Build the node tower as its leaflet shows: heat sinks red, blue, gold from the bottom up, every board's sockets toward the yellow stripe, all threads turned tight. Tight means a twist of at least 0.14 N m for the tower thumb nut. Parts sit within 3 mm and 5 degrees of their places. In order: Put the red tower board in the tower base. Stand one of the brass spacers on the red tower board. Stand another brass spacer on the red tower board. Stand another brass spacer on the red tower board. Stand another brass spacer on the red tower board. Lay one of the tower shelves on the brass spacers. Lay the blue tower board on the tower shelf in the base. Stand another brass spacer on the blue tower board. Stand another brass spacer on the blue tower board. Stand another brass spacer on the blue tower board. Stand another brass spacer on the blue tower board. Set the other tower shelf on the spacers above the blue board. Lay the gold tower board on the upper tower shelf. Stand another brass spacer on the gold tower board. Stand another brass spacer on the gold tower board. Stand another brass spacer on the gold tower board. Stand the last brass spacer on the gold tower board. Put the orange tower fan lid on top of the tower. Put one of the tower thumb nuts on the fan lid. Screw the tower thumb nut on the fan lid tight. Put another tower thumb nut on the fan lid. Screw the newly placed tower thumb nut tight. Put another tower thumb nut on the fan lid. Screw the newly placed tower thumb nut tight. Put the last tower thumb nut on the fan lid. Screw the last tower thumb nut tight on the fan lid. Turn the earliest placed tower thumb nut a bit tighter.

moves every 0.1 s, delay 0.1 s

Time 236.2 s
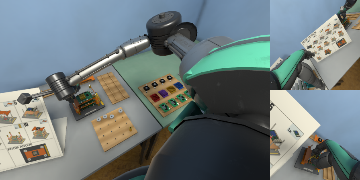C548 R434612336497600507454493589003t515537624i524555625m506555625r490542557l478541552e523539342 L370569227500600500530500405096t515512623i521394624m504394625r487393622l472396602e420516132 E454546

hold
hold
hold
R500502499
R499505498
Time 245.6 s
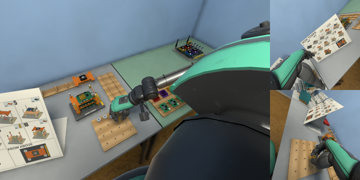C548 R483626324494600498400494500004t515536624i524555625m506555625r490541561l478541555e585536326 L370569227500600500530500405096t515512623i521394624m504394625r487393622l472396602e419516132 E454546

R452483522500494501500t500504499r500501499l501500499
R453483522500494501500t500505499i499497499r500501498e464510519
R452484522501493500500t500506498l500500498
R452485522501493500500r500501498
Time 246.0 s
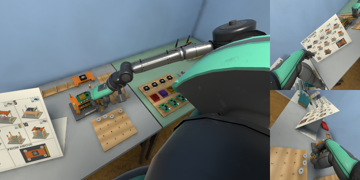C548 R463620333494600498401493490004t515536624i524555625m506555625r490542559l479541554e569540336 L370569227500600500530500405096t515512623i521394624m504394625r487393622l472396602e419516132 E454546

R452483522500494501500m500497498
R453484522500494501500
R452484522501493501500
R453485521501493501500
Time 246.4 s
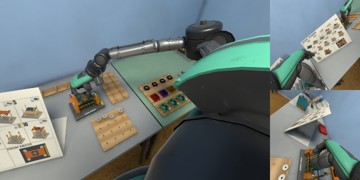C548 R442613343494600498402493480003t516537624i524555625m506555625r490542558l478541553e551543341 L370568227500600500530500405096t515512623i521394624m504394625r487393622l472396602e420516132 E454546

R456486520501494500500e454502501
R462489518501495500500e456500499
R475497512
R489506506500499501500
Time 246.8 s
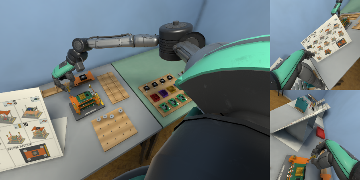C548 R424608350494600498404494471003t516537624i524555625m506555625r490542558l478541553e531544342 L370568227500600500530500405096t515512623i521394624m504394625r487393622l472396602e420516132 E454546

R498507503
Rt500503499i500498499m500498499
Rr500500501
Rl501500501
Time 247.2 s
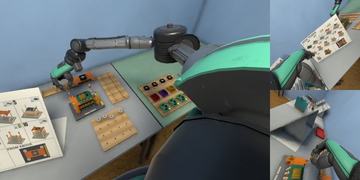C548 R423610351493600498405493471004t515536624i524554625m507555625r490542558l478541553e527546341 L370568227500600500530500405096t515512623i521394624m504394625r487393622l472396602e419516132 E454546

Ri500499500
R500502501
R499504501
R499505501
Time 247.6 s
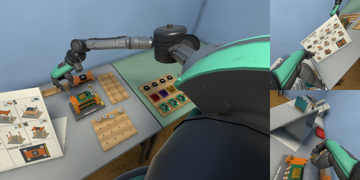C548 R423611352493600498405493471004t516536624i524555626m507555625r490542559l479541554e527546341 L370568227500600500530500405096t515512623i521394624m504394625r487393622l472396602e420516132 E454546

R499505501
R500503501
R500501500t500504499i499498499
hold
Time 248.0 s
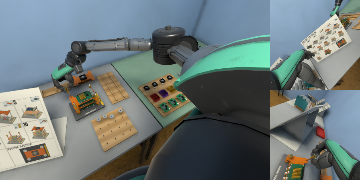C548 R422612352493600498405493471004t516536624i524555626m507555625r490542559l479541554e526547341 L370568227500600500530500405096t515512623i521394624m504394625r487393622l472396602e420516132 E454546

hold
R500502500
R500505500
R500506500
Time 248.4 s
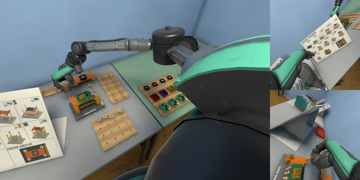C548 R422613352493600498405493471004t516536624i524555625m507555625r490542559l479541554e526547341 L370568227500600500530500405096t515512623i521394624m504394625r487393622l472396602e420516132 E454546

R500505500
R500503500
hold
R500500500
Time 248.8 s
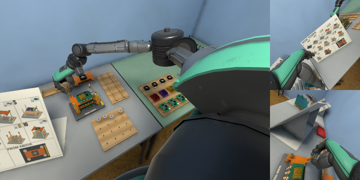C548 R422615352493600498405493471004t516536624i524555625m507555625r490542559l479541554e526549341 L370568227500600500530500405096t515512623i521394624m504394625r487393622l472396602e420516132 E454546

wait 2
R500504500
R500508500
R500513500
R500515500
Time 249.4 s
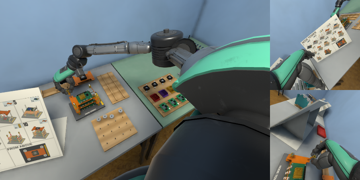C548 R422617352493600498405493471004t516536624i524555625m507555625r490542559l479541554e525550340 L370568227500600500530500405096t515512623i521394624m504394625r487393622l472396602e420516132 E454546

R500513500
R500509500
hold
hold
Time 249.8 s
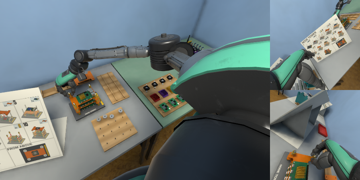C548 R422622352493600498405493471004t516536624i524555625m507555625r490542559l479541554e524552339 L370568227500600500530500405096t515512623i521394624m504394625r487393622l472396602e420516132 E454546

R500500500
hold
Rt500503500i500499500m500499500
Rt500501500
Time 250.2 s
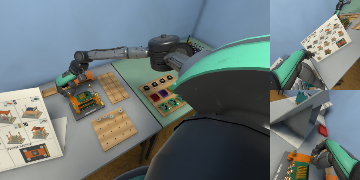C548 R422623352493600498405493471004t516536624i524555625m507555625r490542559l479541554e524553339 L370568227500600500530500405096t515512623i521394624m504394625r487393622l472396602e420516132 E454546

Rt500499500i500501500m500501500
Rm500501500
Rt500498500i500502500m500502500
Rt500497500i500503500m500503500
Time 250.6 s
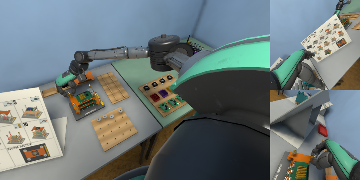C548 R422623352493600498405493471007t515535624i524556625m507557625r490542559l479541554e524553339 L370568227500600500530500405096t515512623i521394624m504394625r487393622l472396602e420516132 E454546

Rt500494500i500508500m500507500r500500501l500500501
Rt500494500i500509500m500508500r500498503l500499502
Rt500496500r500499504l500498503
Rr500499504l501498503
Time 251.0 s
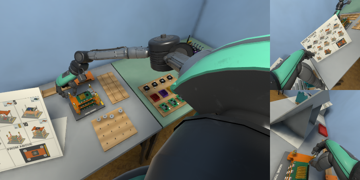C548 R422623352493600498405493471020t515529624i524564625m507564625r490541561l479540555e524553339 L370568227500600500530500405096t515512623i521394624m504394625r487393622l472396602e420516132 E454546

Rr500499503
Rr500500502l500500502
Rr500500502
hold
R500498500l500501501
R500494500
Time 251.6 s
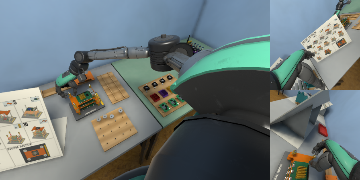C548 R422623352493600498405493471023t515528624i524566625m507566625r490540566l478539559e524553339 L370568227500600500530500405096t515512623i521394624m504394625r487393622l472396602e420516132 E454546

R500488500
R501479500
R501473502500502500500e505484505
R501474510500507500500
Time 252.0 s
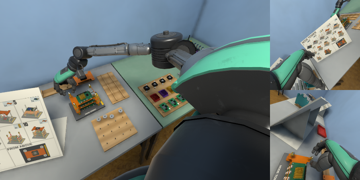C548 R422616352493600498405493471023t515528624i524566625m507566625r490540566l478539560e526550340 L370568227500600500530500405096t515512623i521394624m504394625r487393622l472396602e420516132 E454546

R501479518500513500500
R502486522500516500500
R501489524500517500500
R501491524500518500500
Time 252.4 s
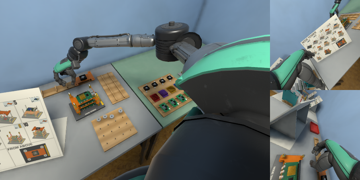C548 R423609360493600499401493490023t515528624i524566625m507566625r490540566l478539560e528545342 L370569227500600500530500405096t515512623i521394624m504394625r487393622l472396602e420516132 E454546

R502491524500518500500
R502491524500518500500
R502491524500518500500
R501490524501518500500e498488501
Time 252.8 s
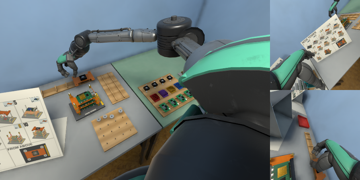C548 R423605370493600501402493517023t515528624i524566625m507566625r490540566l478539560e529541343 L370569227500600500530500405096t515512623i521394624m504394625r487393622l472396602e420516132 E454546

R501491524501518500500e496488501
R501491523500517500500e495490500
R502491523500517500500
R502491522500516500500
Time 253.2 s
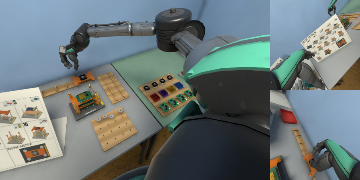C548 R424601381493600503409493541023t515528624i524566625m507566625r490540566l478539560e528537343 L370568227500600500530500405096t515512623i521394624m504394625r487393622l472396602e420516132 E454546

R501493518500514500500
R501495513500510500500
R501497508501507500500
R500498504
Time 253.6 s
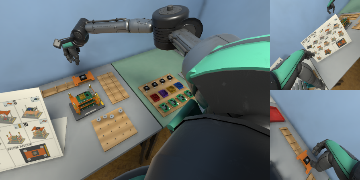C548 R424599388494600503418493557023t515528624i524566625m507566625r490540566l478539560e525535343 L370569227500600500530500405096t515512623i521394624m504394625r487393622l472396602e420516132 E454546

hold
hold
hold
R500503500e501506500 L500502500
R500509500499500500500e502522501 L500508500e500506501
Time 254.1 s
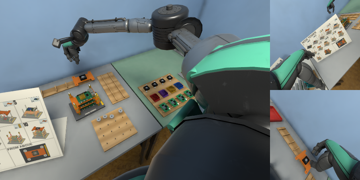C548 R424598388494600505419493558023t515528624i524566625m507566625r490540566l478539560e525535342 L370569227500600500530500405096t515512623i521394624m504394625r487393622l472396602e420516132 E454546

R501518500499500499500e503539501 L500516500e500512502
R501526501e503546501 L500523501e500517502
R500529501e503547500 L500528501e500518502
R500525501e502541501 L500525500e500517502
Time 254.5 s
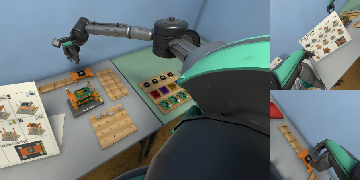C548 R426600387495600504419494558023t515528624i524566625m507566625r490540566l478539560e527541341 L371570226500600500530500405096t515512623i521394624m504394625r487393622l472396602e421514131 E454546

R501520500e502534501 L500519500500500500500e501517502
R501517500500500500500e502531502 L500517499e501516502
R501518500e501533502 L500519499e501517502
R500519500e501535501 L500520500e501518502
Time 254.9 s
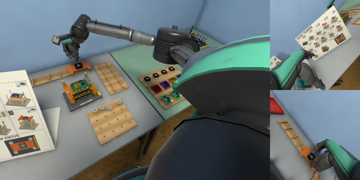C550 R428600385495600504419494558023t515528624i524566625m507566625r490540566l478539560e530548340 L373570224500600500530500405096t515512623i521394624m504394625r487393622l472396602e423511130 E454546

R500518500e500535501 L500518500e502518502
R500514499e500535501 L501515500e503518501
R500507499e499531500 L501508499e504515500
R500500500e499518498
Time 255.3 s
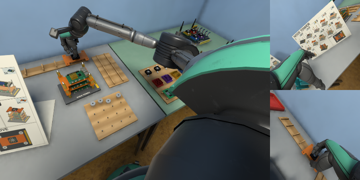C551 R431597382495600503419494559023t515528624i524566625m507566625r490540566l478539560e533553337 L376567221501600500530500405096t515512623i521394624m504394625r487393622l472396602e427509128 E454546

Re499506498
hold
R501502499500500500500
hold
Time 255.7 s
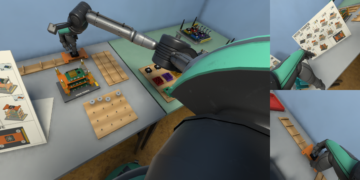C551 R432595382495600504419493559023t515528624i524566625m507566625r490540566l478539560e533556337 L376565221500600500530500404096t515512623i521394624m504394625r487393622l472396602e428510128 E454546

R500502501500501500500t500495500i500505500m500505500
R500503504500503500500t500489500i500511500m500511500
R500504507500505500500t500484500i500515500m500515500
R500505510500508500500t500482500i500517500m500517500
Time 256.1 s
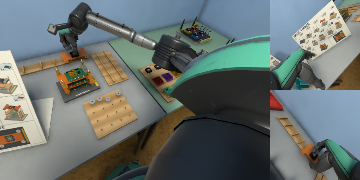C551 R432596383495600504421493561038t515521624i524573626m507573625r490540566l478539560e533556336 L376566221500600500530500405096t515512623i521394624m504394625r487393622l472396602e428510128 E454546

R501507514499511499500m500512500
R502509517499513499500
R501510519499514499500
R501511519499514499500
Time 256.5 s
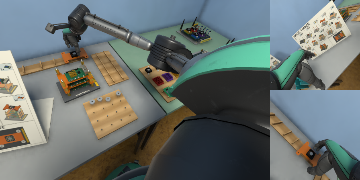C551 R432599390496600503432495573067t515506624i524587625m507588625r490540566l478539560e529557336 L376566221500600500530500404096t515512623i521394624m504394625r487393622l472396602e428510128 E454546

R501511517500513499500
R501511515500511499500
R501511511500508499500
R500511506500505500500
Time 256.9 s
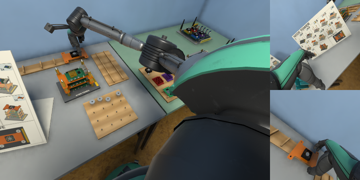C551 R432604397498600503446497584067t515505624i524588625m507588625r490540566l478539560e523557334 L376566221500600500530500404096t515512623i521394624m504394625r487393622l472396602e428510128 E454546

R500509502
R500505500
hold
hold
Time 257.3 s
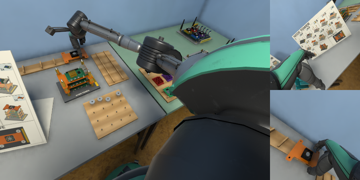C551 R432607398498600503449497586067t515505624i524588625m507588625r490540566l478539560e520557333 L376566221500600500530500404096t515512623i521394624m504394625r487393622l472396602e428510128 E454546

R497499498
R493499497500499500500
R488500495
R486503494500498500500
R490507496
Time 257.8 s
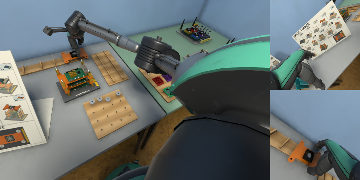C551 R430607397498600503448497585067t515505624i524588625m507588625r490540566l478539560e518557333 L376566221500600500530500404096t515512623i521394624m504394625r487393622l472396602e428510128 E454546

R497511498
R500512500 L501499500
R500510500
hold
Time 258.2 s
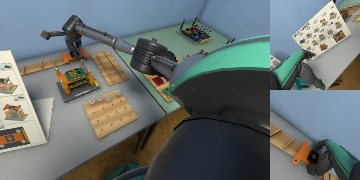C551 R427611396498600503447497585067t515505624i524588625m507588625r490540566l478539560e515558331 L376566221501600500530500404096t515512623i521394624m504394625r487393622l472396602e428510128 E454546

hold
hold
R501500500 L500500500
Rt500504500i500497500m500497500
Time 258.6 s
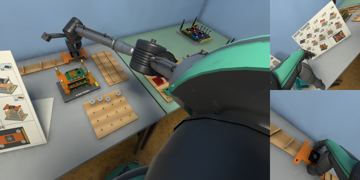C551 R427612396498600503447497585067t515505624i524588625m507588625r490540566l478539560e515559331 L376566221500600500530500404096t515512623i521394624m504394625r487393622l472396602e428510128 E454546

Rt500506500i500495500m500495500
Rt500506500
Rt500505500i500495500m500495500
Rt500504500i500495500m500495500
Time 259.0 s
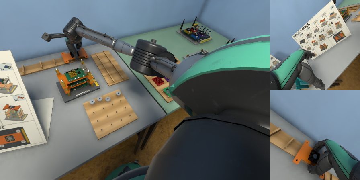C551 R427612396498600503447497585057t515511624i524583625m507583625r490540566l478539560e515559331 L376566221500600500530500405096t515512623i521394624m504394625r487393622l472396602e428510128 E454546

Rt500504500i500495500m500495500
Rt500502500i500499500m500499500
Rt500507500i499498500m500498500r500500498l501500499
Rt500511499i499497499m499497499r500500497l501500497
hold
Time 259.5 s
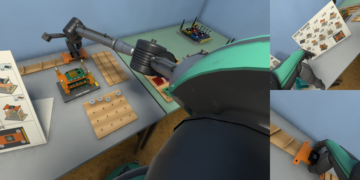C551 R427612396498600503447497585054t515512625i524581626m507581626r490541565l479539559e515559331 L376566221500600500530500404096t515512623i521394624m504394625r487393622l472396602e428510128 E454546

Ri500495500m500495499r500500497l501500497
Ri500494500r500500497
Rl500500498
Rr500500497l500500498
hold
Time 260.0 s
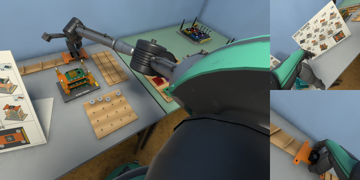C551 R427612396498600503447497585053t515513624i524581625m507581625r491540561l479540555e515559331 L376566221500600500530500404096t515512623i521394624m504394625r487393622l472396602e428510128 E454546

Rt501510499r499501497l500501498
R500499500
R500496500
R500492500r500501498l500501498
R500487500
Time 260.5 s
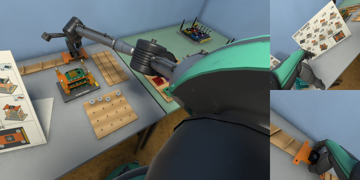C551 R427611395498600503447497585053t515513624i524581625m507581625r490541558l479541552e515559331 L376566221500600500530500404096t515512623i521394624m504394625r487393622l472396602e428510128 E454546

R500483500
R500484500r500502499
R501489500
hold
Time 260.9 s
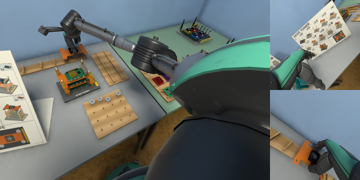C551 R427605396498600503447497585053t515513624i524581625m507581625r490543556l478541551e516557332 L376566221500600500530500404096t515512623i521394624m504394625r487393622l472396602e428510128 E454546

hold
hold
R501496495
R504492489e511498504
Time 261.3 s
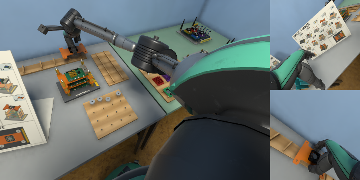C551 R427605396498600503447497585053t515513624i524581625m507581625r490543555l478541551e516557332 L376566221500600500530500404096t515512623i521394624m504394625r487393622l472396602e428510128 E454546

R509486481500499500500e521499506
R513481472e528501507
R515476465500499500500
R517473461
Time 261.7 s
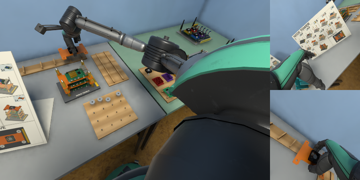C551 R431599386498600503446496584053t515513624i524581625m507581625r490543556l478541551e525557335 L376566221501600500530500404096t515512623i521394624m504394625r487393622l472396602e428510128 E454546

R517472459500498500500
R518474458
R518477457500498499500
R518482456500498499500
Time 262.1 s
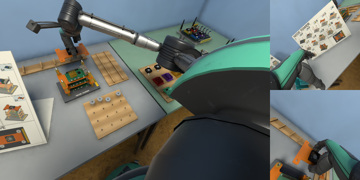C551 R439587368497600504444495583053t515513624i524581625m507581625r490543556l478541551e537557336 L376566221501600500530500404096t515512623i521394624m504394625r487393622l472396602e428510128 E454546

R517490458499498499500e518496501
R516497463499498500500
R510503475
R505508488
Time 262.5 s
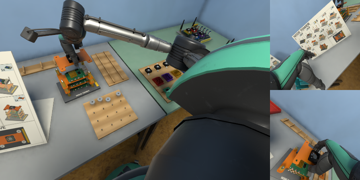C551 R446584352497600504442495581053t515513624i524581625m507581625r490543556l478541551e545556337 L376566221501600500530500404096t515512623i521394624m504394625r487393622l472396602e428510128 E454546

R501506497
R500502500
hold
hold
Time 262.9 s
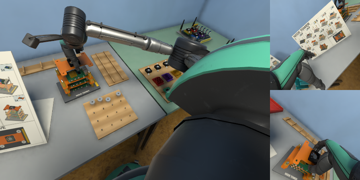C551 R447586350498600504442496581053t515513624i524581625m507581625r490543556l478541551e546557336 L376566221501600500530500404096t515512623i521394624m504394625r487393622l472396602e428510128 E454546

hold
R499500497
R498501494499500499500
R497503491
R496503490499501500500
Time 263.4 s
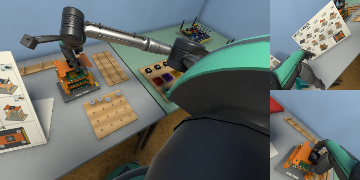C551 R446587348499600503442497581053t515513624i524581625m507581625r490543556l478541551e545557336 L376566221500600500530500404096t515512623i521394624m504394625r487393622l472396602e428510128 E454546

R497504492499501500500
R498504496
R499503498
hold
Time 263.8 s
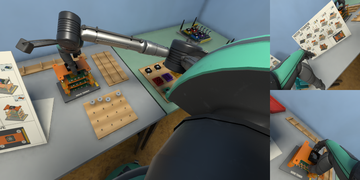C551 R445589346499600502443498582053t515513624i524581625m507581625r490543556l478541551e543559336 L376566221500600500530500405096t515512623i521394624m504394625r487393622l472396602e428510128 E454546

hold
hold
R501502500
R501505500
R501506500
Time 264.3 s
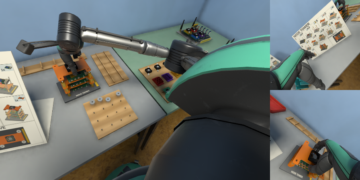C551 R445589346499600502442498582053t515513624i524581625m507581625r490543556l478541551e544559336 L376566221500600500530500405096t515512623i521394624m504394625r487393622l472396602e428510128 E454546

R500505500
R500503500
R500501500
R500500500501500501500
